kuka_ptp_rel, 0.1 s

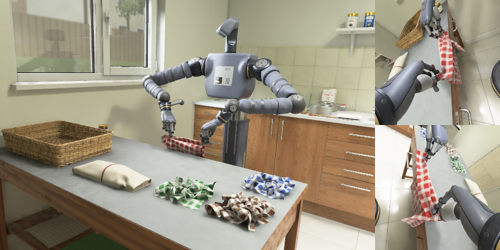R joints 58 52 -84 113 59 -43 10, 463 -120 84, 0 0 -100, 57 82 0, 0, tips 10 50 120, 21 38 121, 6 63 124, -10 42 56, -22 42 51. L joints 45 49 -66 110 68 -52 -13, 462 121 85, 0 0 -100, -43 90 0, 0, tips 18 -64 118, 24 -70 125, 5 -35 116, -10 -42 56, -22 -42 51. Torso joints 755. Base. Camera 1664 813 463, -81 -55 -21, -57 82 4

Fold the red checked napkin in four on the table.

R: PTP_REL {A1 0.10, A2 -0.82, A3 -0.07, A4 -1.69, A5 0.83, A6 0.42, A7 -1.13}
R: GRIP(0.4)
L: PTP_REL {A1 0.21, A2 -0.72, A3 -0.19, A4 -1.59, A5 0.52, A6 0.30, A7 -1.06}
